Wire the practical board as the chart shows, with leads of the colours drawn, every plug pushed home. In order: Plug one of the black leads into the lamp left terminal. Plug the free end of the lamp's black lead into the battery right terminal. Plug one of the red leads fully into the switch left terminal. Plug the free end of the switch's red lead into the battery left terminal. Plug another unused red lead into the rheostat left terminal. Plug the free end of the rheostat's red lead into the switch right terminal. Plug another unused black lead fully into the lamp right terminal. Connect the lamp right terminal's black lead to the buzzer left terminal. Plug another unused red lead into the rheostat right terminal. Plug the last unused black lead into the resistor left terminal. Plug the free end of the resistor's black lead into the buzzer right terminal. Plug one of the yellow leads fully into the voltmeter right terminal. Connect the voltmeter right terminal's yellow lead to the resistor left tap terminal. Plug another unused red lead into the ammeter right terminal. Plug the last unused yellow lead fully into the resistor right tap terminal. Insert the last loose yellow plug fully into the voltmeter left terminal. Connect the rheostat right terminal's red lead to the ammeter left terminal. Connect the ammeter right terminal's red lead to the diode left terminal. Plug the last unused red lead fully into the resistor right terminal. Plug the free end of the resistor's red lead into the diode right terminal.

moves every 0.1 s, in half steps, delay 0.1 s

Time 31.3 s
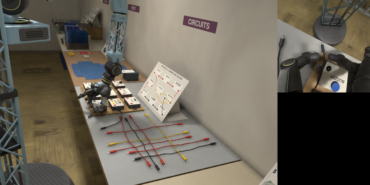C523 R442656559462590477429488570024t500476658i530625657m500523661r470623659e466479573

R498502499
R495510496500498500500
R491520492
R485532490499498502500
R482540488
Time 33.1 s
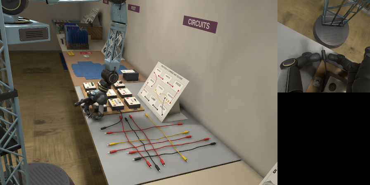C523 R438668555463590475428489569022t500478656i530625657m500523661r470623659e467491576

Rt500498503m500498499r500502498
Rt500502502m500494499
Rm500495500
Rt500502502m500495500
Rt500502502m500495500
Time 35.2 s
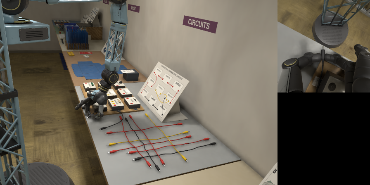C523 R437668556462589477428487568005t500482655i530600674m500511659r470615666e468491574

hold
hold
R500498500
R500486503497500497500
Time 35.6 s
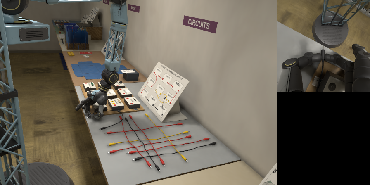C523 R437668556462590477428487568005t500482655i530597676m500511659r470614666e468491573

R498462509499502494500
R495440522503506490500i500499500m500480488r500496502
R492420538510512482500t500509496i500498501m500485492r500497502
R487410554513516475500t500506498i500497501m500490496r500498501
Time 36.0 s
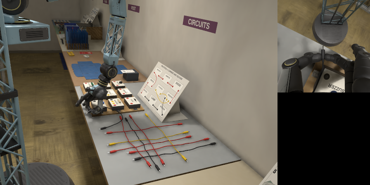C523 R437657560468593481431491571006t500483656i530596676m500511659r470607671e465478576

R481412573518520468500m500489495r500496502
R479428589523522462500t500508496m500486492r500499501
R477452597526520459500t500510495m500484490r500498501e447446565
R477474600527518458500t500512494m500481488r500498501e448480584
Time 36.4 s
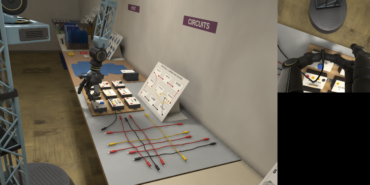C523 R433642578492600499440496580006t500482656i530593677m500511660r470605672e453459587

R477490597527512458500t500513493i500501499m500478486r500499500e452514595
R477498597527508458500t500514492m500477485r500499500e454536602
R477504597527506458500r500498501e456558604
R478508596527502458500r500496502e456578601
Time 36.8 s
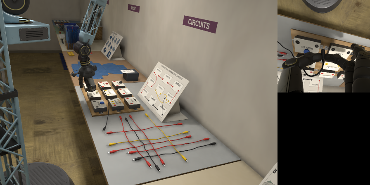C523 R429640600522596517446497584005t500483656i530594676m500511660r470602673e443464607

R478512593528498456500r500496502e455596598
R477516590530496457500
R479522589533494457500
R480528577529494462500r500498501
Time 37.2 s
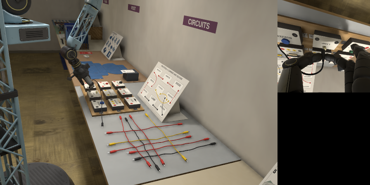C523 R426642620548580536444496583005t500483656i530594676m500511660r470599675e433484626

R484532557523494469500
R490528534517496480500e480584530
R494522516e490556512
R499516504504498495500t500512493m500480487r500498500e498528506
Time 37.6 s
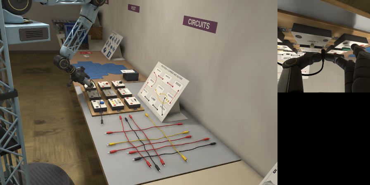C523 R424647628558567546441495581005t500483656i530594676m500511660r470597676e428501634

Rt500511494i500499501m500482489e503514500
Rt500507496i500496502m500487493r500496502
Rt500505497i500497501m500490495r500496502
Ri500499500r500498501
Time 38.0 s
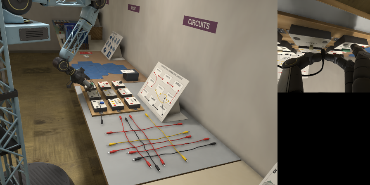C523 R424648628558566547441496580006t500482656i530592677m500511660r470593677e428503634

Rt500506497i500502499
R496504502
R489506504503500500500r500502499
R488508505
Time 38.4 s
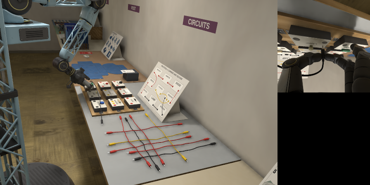C523 R423648629558566547441495580006t500482656i530593677m500511660r470593677e428504634

R493508502503500500500
hold
R501502498
hold
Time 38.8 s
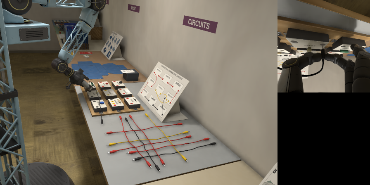C523 R422649629559565548441494580006t500482656i530593677m500511660r470594676e427506635

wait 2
R498502499
R497504500
R497508500
R500510500
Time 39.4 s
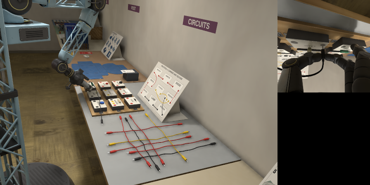C523 R422650629558565548441494580006t500482656i530593677m500511660r470594676e427507635

R501510498
R500510500t500507496i500501500m500489494
Rt500508496m500487493
Rt500510495m500484492
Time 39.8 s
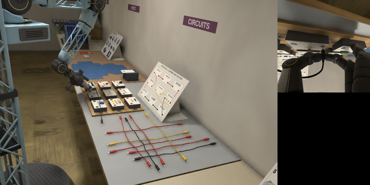C523 R422651629559565548441494580006t500482655i530594676m500512659r470594676e427508635

Rt500511494m500482490
Rt500513494m500480489
Rt500514493m500478487
R500500500
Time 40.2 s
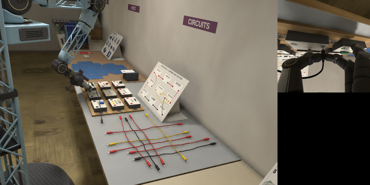C523 R422651629559565548441494580006t500483655i530594677m500511659r470594676e427508635

R500492500
R502484501t500514492
R502480501t500511494i500499500m500482490r500499500
R500486500t500507496i500496501m500487494r500496502
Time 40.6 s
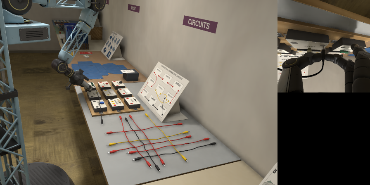C523 R422649629558565548440494580005t500483656i530594677m500512659r470594676e427505635

Rt500505497i500497501m500491496r500497501
R500500500i500499500r500499500
Ri500502499m500490495r500502499
hold
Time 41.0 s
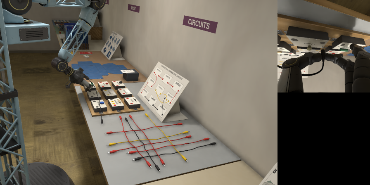C523 R422648629558565548441494580006t500483656i530592677m500512660r470592677e427504635

R502502501499496502500
R504506501497490503500
R506506502498488506500e510490490
R506506502498488506500
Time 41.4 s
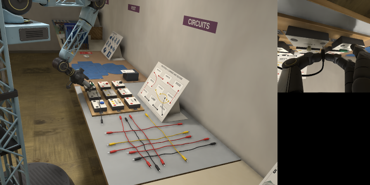C523 R422649630554567550436494577006t500483656i530593677m500512660r470593677e428503634

R504506501t500507496i500501500m500489494r500501500
R502506501t500506497m500490495
hold
hold
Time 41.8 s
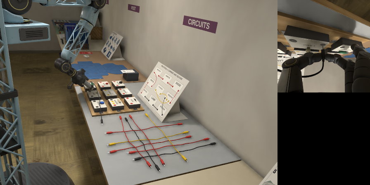C523 R423650630552568552434493575006t500483656i530594676m500512660r470594677e428503634

R500500500
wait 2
R498502499
R498504499
R499506502
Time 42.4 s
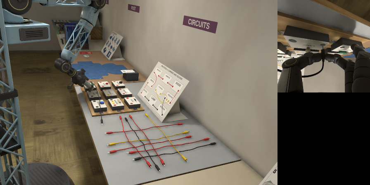C523 R423650630552568552434493575006t500482656i530594676m500512660r470594677e428503634

R499508502
R498510499
R500510497
Rt500508496m500488494
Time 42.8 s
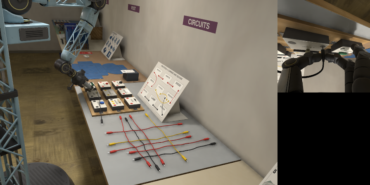C523 R423652630552568552434493575006t500482656i530594676m500512660r470594677e428505634

Rt500509495m500485492
Rt500511494m500483490
Rt500512493m500480488
Rt500514492m500477486
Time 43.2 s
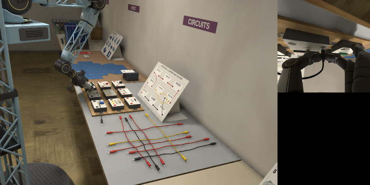C523 R423652630552568552434493575006t500483656i530594676m500512660r470594677e428505634

R499506502
R499508502m500478486
R499510502
R499512502
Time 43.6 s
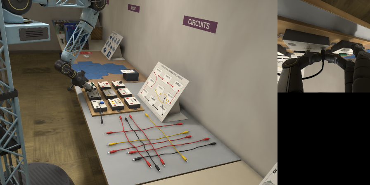C523 R423653630552568551434494575005t500483656i530594676m500511660r470594677e428506634

R500516503
R500518503
R499516502
R499512502
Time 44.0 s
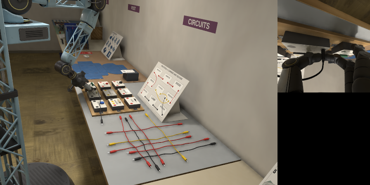C523 R423655630552568551434494575005t500483655i530594676m500511659r470594677e428508634

Rt500513494m500477485
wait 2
R499508502t500507497m500487493
R499506502t500500499m500499500
Rt500499500m500500501
Rm500501500
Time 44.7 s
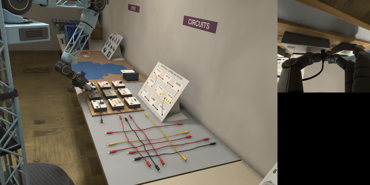C523 R423655630552568551434494575007t500482655i530594676m500512659r470594677e427508635

R500502500t500499500
hold
Rt500495501i500502499m500504500r500502499
Rt500490503i500515492m500512500r500516491
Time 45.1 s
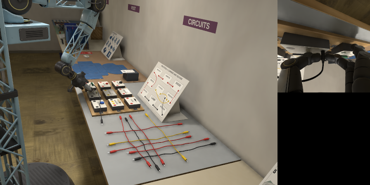C523 R423655630552568552434493575011t500480655i530594676m500514660r470594677e428508634

R497494497t500485503i500517491m500516500r500523487
R492486491t500487502i500517490m500514500r500523486e504490498
R484472484t500488504i500515489m500512500r500515489
R481462479500500500500t500489509i500513490m500510505r500508493
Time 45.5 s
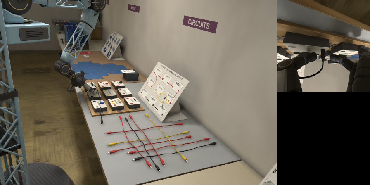C523 R421652628552568552434493575042t500465658i530614665m500530660r470619662e428506634

R481458469498500506500t500490513i500510492m500511511r500505495
R489460457494502513500t500488515m500510514e526450475
R507466441490504525500m500506510r500502498
R523476428485504537500t500496505m500504506
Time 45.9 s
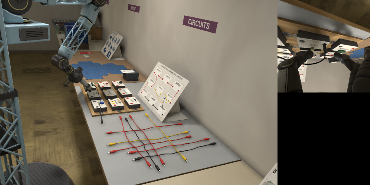C523 R419644620546575548436490576069t500451674i530624658m500544674r470624657e433496629

R535484423481500542500t500497502i500501499m500502503e543388435
R543490419478496542500t500500499e537390430
R546492416474488541500t500503498
R549492413472478537500
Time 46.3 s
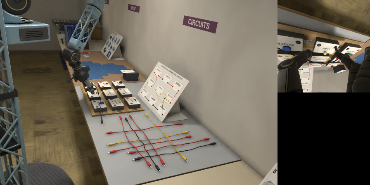C523 R426642603521590537437483576074t500449676i530625657m500546677r470624657e442475614

R551492413469470531500
R548494420467462524500
R544494428463454519500
R539494434463450513500
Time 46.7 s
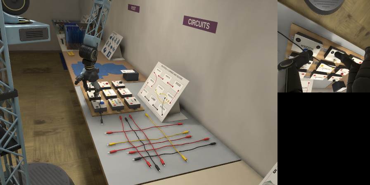C523 R434641586496598518421486560070t500453675i530625657m500546677r470624657e449461597

R537494440464450509500
R532498449462450508500
R531498453461450507500
R530498455461452504500e508504491
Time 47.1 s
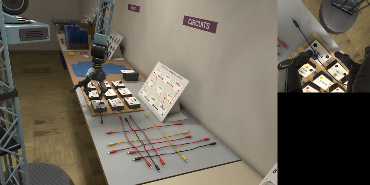C523 R441640573489599490405493530070t500453675i530625657m500546677r470624657e451457589

R527498455462452502500e491514529
R522498461462452502500e479524560
R521498463459452502500e470532577
R522500461459454502500
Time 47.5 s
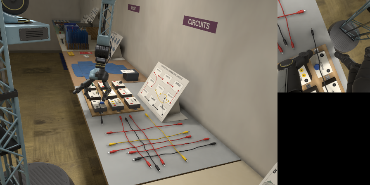C523 R446639564496592461400494497070t500453675i530625657m500546677r470624657e448461598

R519504461460456501500
R518508466464460499500
R514514473469466500500
R511522480476476501500
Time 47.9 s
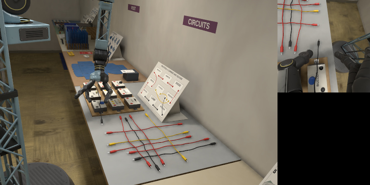C523 R449641556508580441405488471070t500453675i530625657m500546677r470624657e442471613

R507526488484486500500
R504522493493492499500
R501516498
hold
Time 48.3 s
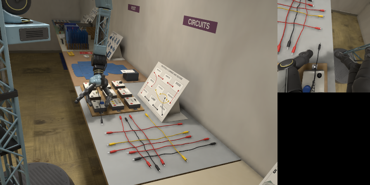C523 R450645554512576436407486465070t500453675i530625657m500546677r470624657e440479618

hold
R500500500
hold
R500502500t500502496m500497496
R503504497t500506491m500493491
R502508494500502500500t500509486m500491486
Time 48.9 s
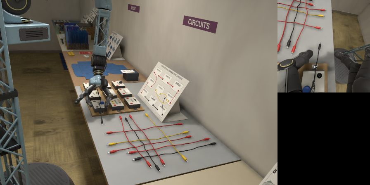C523 R450646554513576436407486465066t500454673i530625657m500543674r470624657e440480618

R505514491503504500500t500510487m500491488
R507520488t500509491m500491492
R508524484502502501500m500490497
R507526485502502501500t500503498m500490499
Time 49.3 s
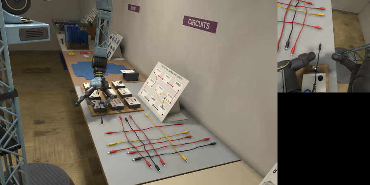C523 R452649552511576437407486467042t500466659i530625657m500531661r470624657e443484617

R509524486503504500500t500502500m500495499
R510524485503504500500t500504502m500495500
R510524485502504501500t500507502m500496500
R509524486502502501500t500505501
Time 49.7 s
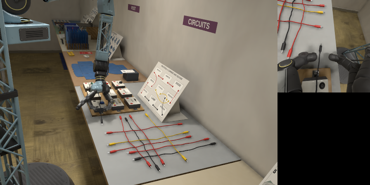C523 R453654549509577437406486469030t500470658i530625657m500523660r470624657e446489614

R509524486503502500500t500504500
R507524485503504500500t500504500
R509524486503504503500t500500499m500498499
R510526485t500503498i500496504m500492497r500496503
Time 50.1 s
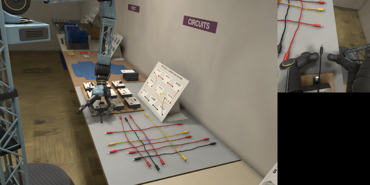C523 R455660546507578438405486472023t500475658i530625657m500521660r470624657e449493611

R507526485503502500500t500501500i500500501m500500501r500501500
R506524489503502500500t500502500m500502501
R505524494i500501499r500502499
R502524494i500501499
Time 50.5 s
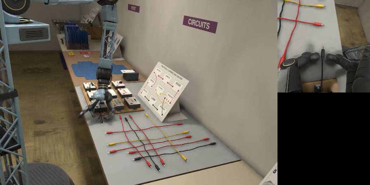C523 R457665543506579439405486473020t500477658i530623658m500519660r470625656e452498609

R501518498i500502498
R500510503
hold
Rt500499502i500503497
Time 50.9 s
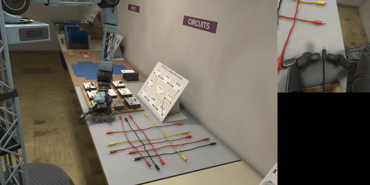C523 R457668543506579439405486473019t500478656i530623659m500520660r470625657e451500609

Rt500498503
hold
hold
R497510500t500497503
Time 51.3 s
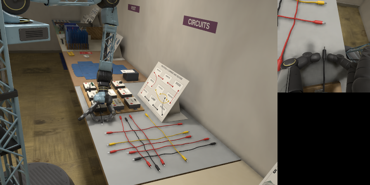C523 R457668543506579440405487473019t500479656i530623659m500520660r470625657e451500609

R497512500
Rt500496504
hold
Rt500495505
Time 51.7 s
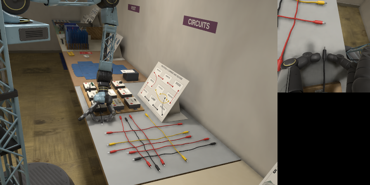C523 R457668543507580440405487473018t500479656i530623659m500520660r470625657e451500610

hold
Rt500499503i500502498m500497500
Rt500502502m500495500
Rt500503502m500495500
Rm500495500
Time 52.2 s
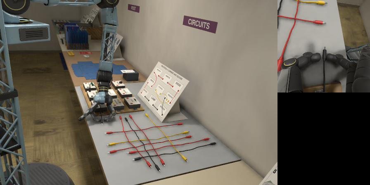C523 R458668543507580440405487473013t500481656i530622660m500517660r470625657e451500610

Rm500495500
Rt500501502m500498500
Rt500501500i500502498m500493496r500499501
Rt500506497i500499501m500484490r500496504
